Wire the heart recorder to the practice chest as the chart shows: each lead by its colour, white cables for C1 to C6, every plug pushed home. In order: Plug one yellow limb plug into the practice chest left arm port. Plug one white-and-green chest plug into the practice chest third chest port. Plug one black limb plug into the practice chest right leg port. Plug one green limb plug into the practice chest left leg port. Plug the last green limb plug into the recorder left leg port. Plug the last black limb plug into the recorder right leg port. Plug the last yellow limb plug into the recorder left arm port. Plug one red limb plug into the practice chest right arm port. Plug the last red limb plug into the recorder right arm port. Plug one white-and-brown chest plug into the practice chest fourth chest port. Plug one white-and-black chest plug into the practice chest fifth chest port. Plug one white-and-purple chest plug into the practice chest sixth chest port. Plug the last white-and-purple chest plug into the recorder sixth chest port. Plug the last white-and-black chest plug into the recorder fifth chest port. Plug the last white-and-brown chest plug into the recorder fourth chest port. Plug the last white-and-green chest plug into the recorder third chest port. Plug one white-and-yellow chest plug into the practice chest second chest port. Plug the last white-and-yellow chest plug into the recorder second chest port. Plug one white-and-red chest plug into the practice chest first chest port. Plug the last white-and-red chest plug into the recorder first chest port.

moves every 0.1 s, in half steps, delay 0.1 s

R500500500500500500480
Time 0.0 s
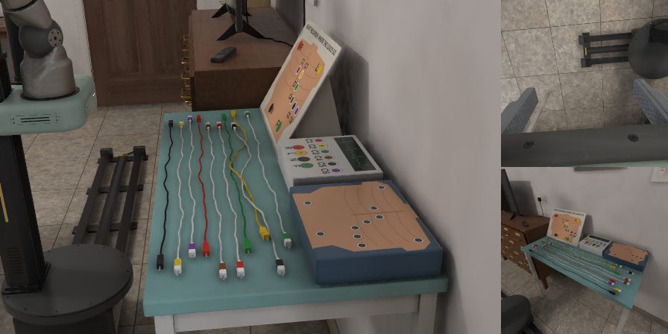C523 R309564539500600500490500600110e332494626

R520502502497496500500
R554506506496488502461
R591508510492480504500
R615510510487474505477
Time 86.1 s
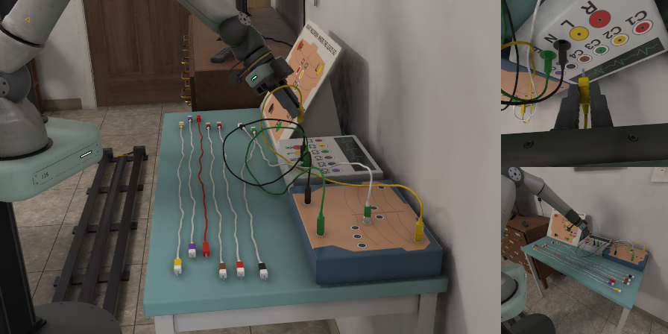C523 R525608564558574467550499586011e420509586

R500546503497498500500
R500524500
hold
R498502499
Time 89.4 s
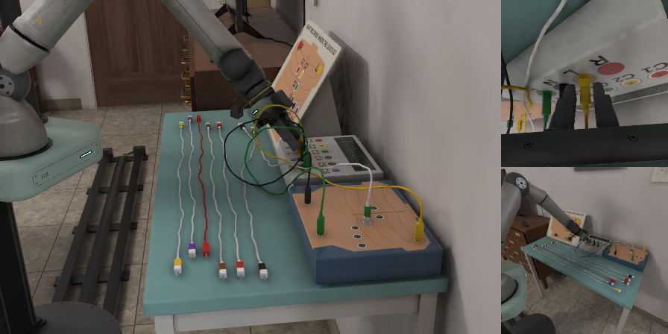C523 R525622564559573466550500587019e426517596

R485474507
R478450511497494505500
R471428509492486511500
R468418500487478522500
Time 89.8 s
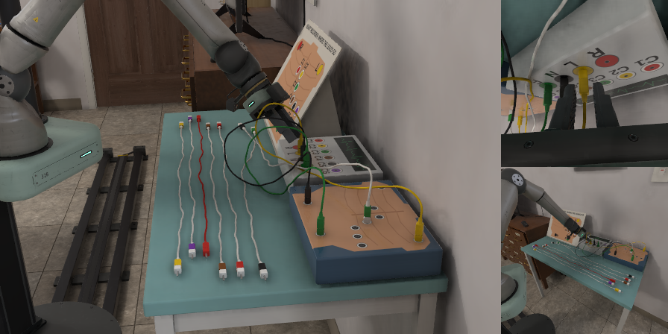C523 R521614565558574466547503588019e419508589

R468418490481470531500
R464430472478462538500
R452458447474456543500
R448486422472452546500
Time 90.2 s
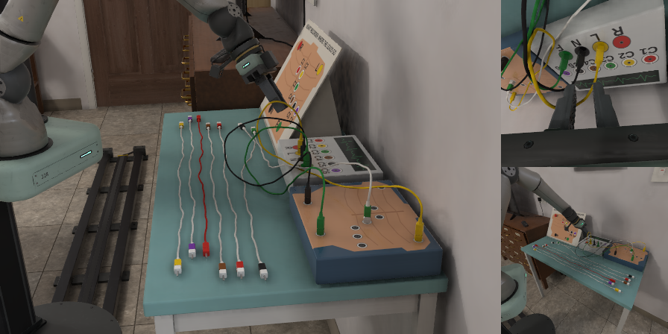C523 R513598561547582468520526594019e409501573

R446504410471450548500
R447510409471450548500
R447512412471452548500
R447512412469452547500
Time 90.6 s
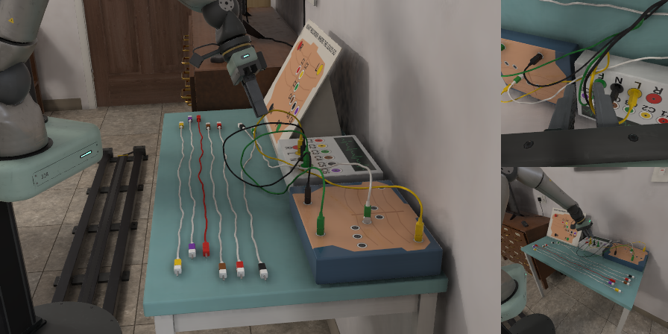C523 R500599539527588462466546582019e406500563

R449512413469450547500
R447512412468450549500
R447512412468452549500
R446512410469452547500
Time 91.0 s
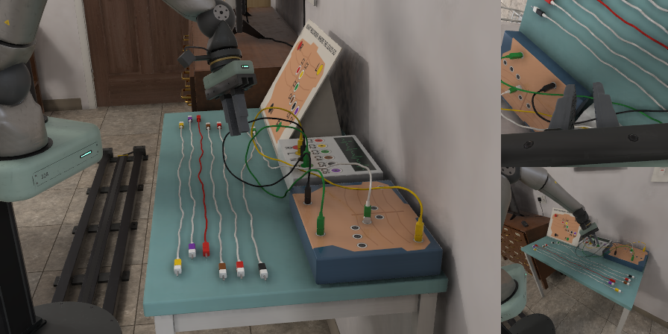C523 R490601522514586450428544554019e406501559

R445516408471452548500
R449528413472454546500
R460554425474458540500
R470578442476462534500e543534474
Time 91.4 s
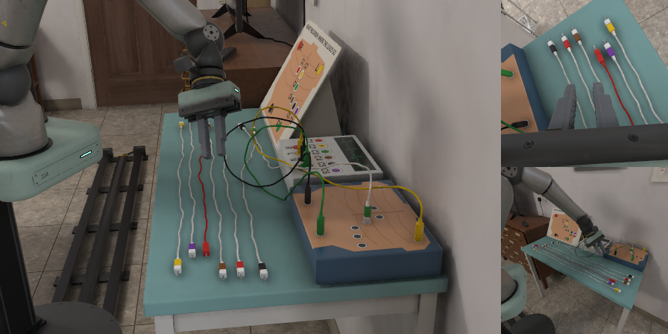C523 R478607502506576436403521516019e409504554

R485594465482472526500
R497594483487480518500
R502576494491486513500
R501552496494490508500
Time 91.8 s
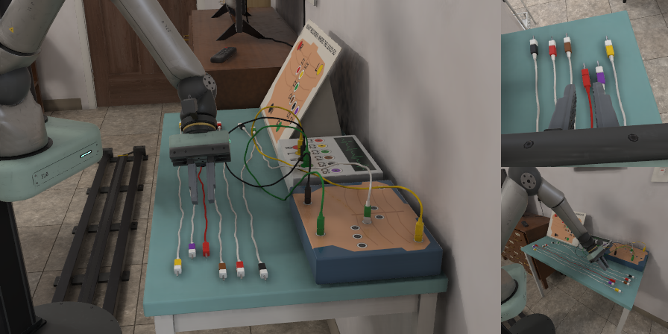C523 R476628495506568427400501493019e421514550

R501526498
hold
hold
hold
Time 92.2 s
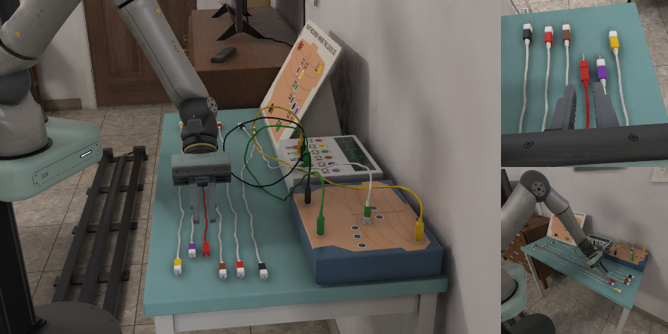C523 R476631495507568427400500491019e423516550

R502506477
R505512455502500501500
R505522452
R505526465500498500500
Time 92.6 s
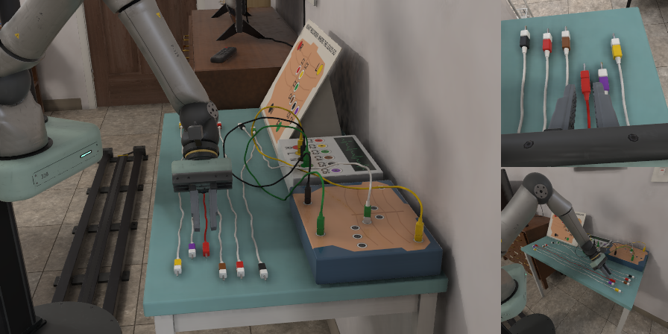C523 R477634487506568427400500491019e425519546

R503526478
R502518490
R500510497
hold
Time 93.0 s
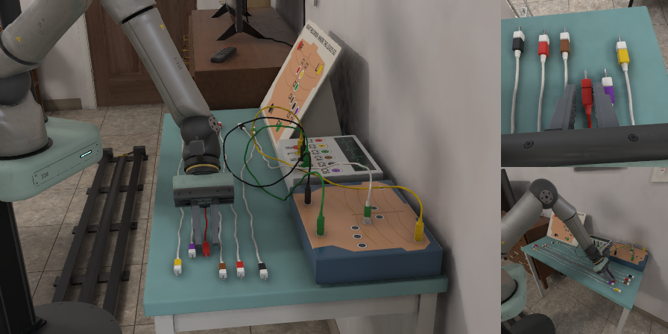C523 R477638484507568427400500490019e427523544

R499500502
hold
R500500500500500500481
hold
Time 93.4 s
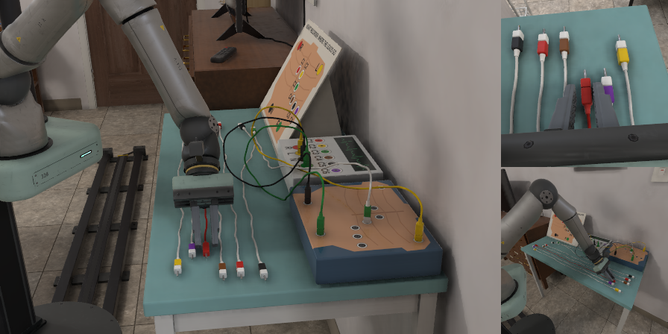C523 R477638484507568427400500490011e427522544

hold
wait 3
R502482501
R506460502502502497500
R522434511511512488500
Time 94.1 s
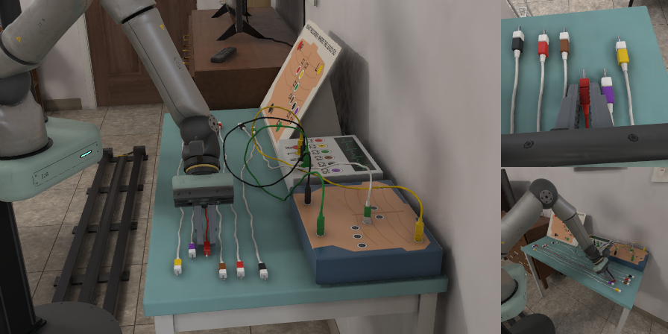C523 R477636484507568427400500490011e425520545

R543412518521522481500
R556400525527528475500e453464491
R566404527531532470500
R582418533534538465500
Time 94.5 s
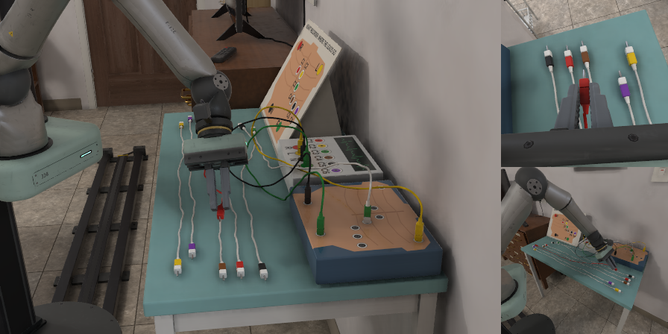C523 R487616489507578438402516509011e415512544

R598434542536542462500
R605458545539544459500
R607474546540544457500
R604482544542544458500
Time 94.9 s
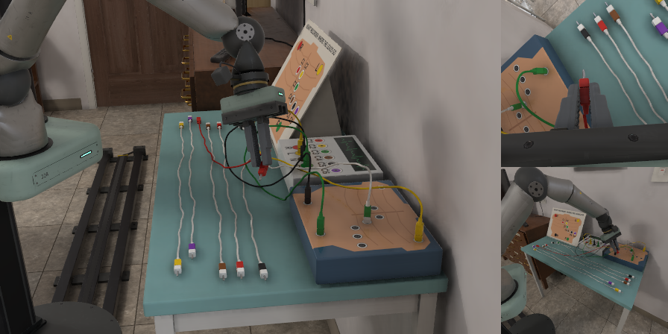C523 R512603500517591462422536552011e419517541

R599484543542544458500
R596486541540544457500
R596488541540544457500
R596490541540544457500
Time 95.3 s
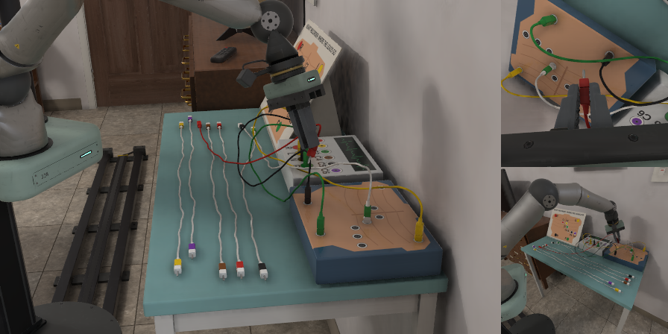C523 R533599509537591482458533584011e426525538

R598490542540544457500
R597494544540544457500
R593506541539544459500
R571536531529534469500
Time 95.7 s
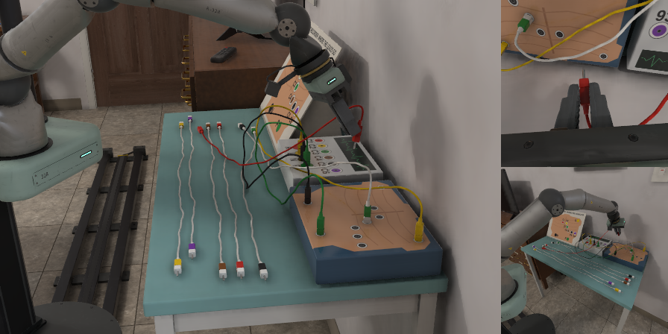C523 R552598518557582492492515599011e432533539

R545564519519522479500
R521578508511512488500
R506576502505506493500
R500562500502504497500
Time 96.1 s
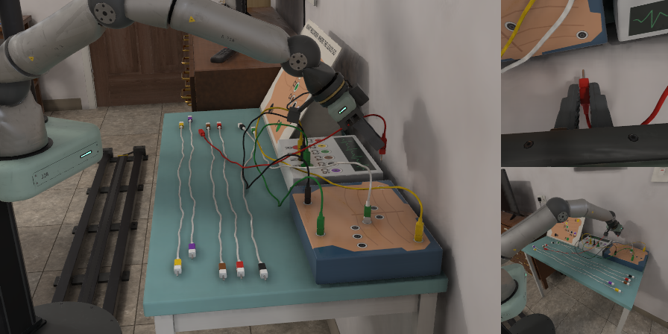C523 R561611521567574494508501600011e437540540

R500546500502502497500
R500524500
hold
hold
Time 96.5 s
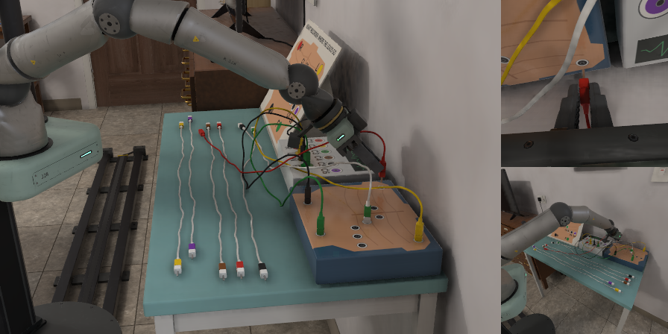C523 R561619521568573494510499600011e438542539

hold
R500502500
R500504497
R500506497
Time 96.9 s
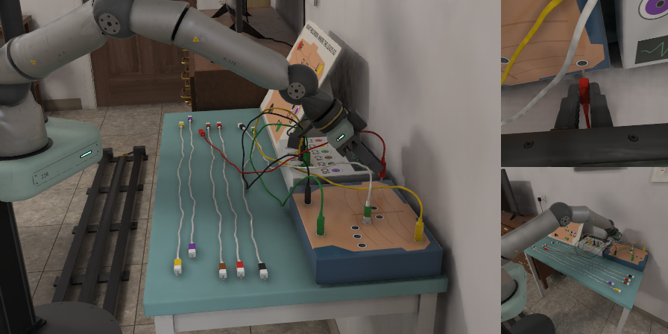C523 R561619521568573494510500600011e438543539

R500508500
R500512500
R500512500
R500512500
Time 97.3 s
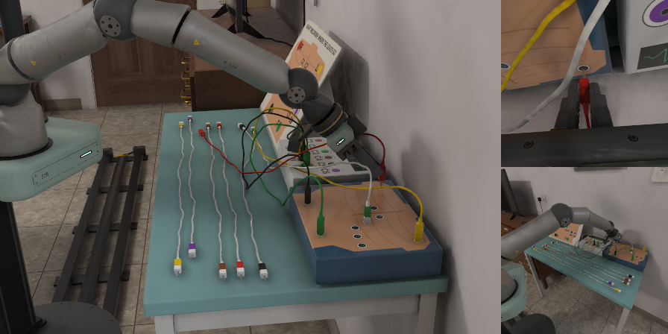C523 R561622521568573494510500600011e439544539

R500512500
R498514499
R498516499
R498518499
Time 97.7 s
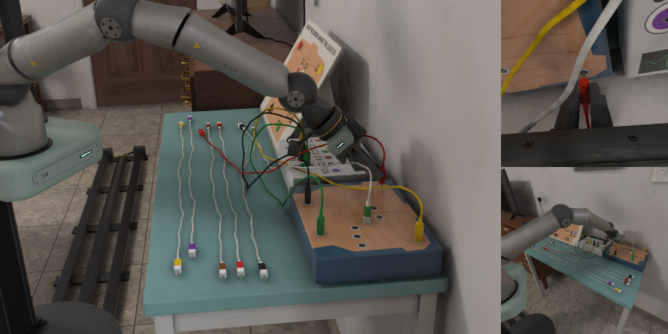C523 R561623521569572494510499600011e439544538

R498518499
R498520499
R498524499
R500528500
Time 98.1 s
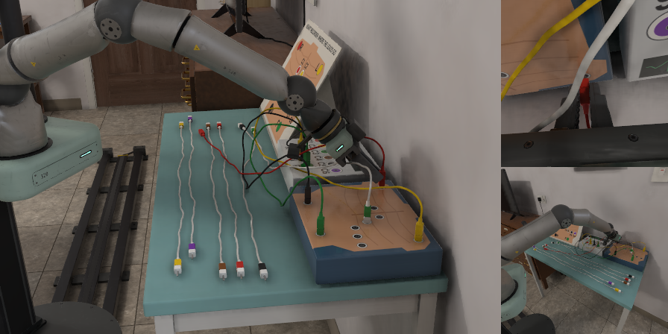C523 R561624521569572494510500600011e439545538

R500532500
R501502498500500500500
R500502500500500503500
hold
